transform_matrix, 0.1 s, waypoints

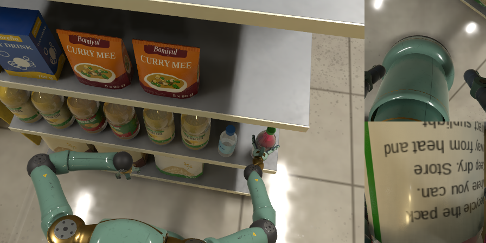R 565 -372 685, 91 -25 -34, 26 97 0, 83, tips 0 -51 96, 0 50 97. L 337 121 706, 3 6 -100, 46 -89 -4, 60, tips 0 36 97, 0 -35 97. Camera 7 -177 1972, 41 10 -90, 18 -98 -3
right matrix: -0.327 0.261 0.908 0.565 0.089 0.965 -0.246 -0.372 -0.941 0.001 -0.339 0.685; gripper: 0.083; thumb: 0.000 -0.051 0.096; index: 0.000 0.050 0.097
left matrix: 0.887 0.461 0.030 0.337 0.459 -0.887 0.059 0.121 0.053 -0.039 -0.998 0.706; gripper: 0.060; thumb: 0.000 0.036 0.097; index: 0.000 -0.035 0.097

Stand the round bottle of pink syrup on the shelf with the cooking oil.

right matrix: -0.327 0.261 0.908 0.544 0.089 0.965 -0.246 -0.366 -0.941 0.001 -0.339 0.685; thumb: 0.000 -0.050 0.096; index: 0.000 0.049 0.097
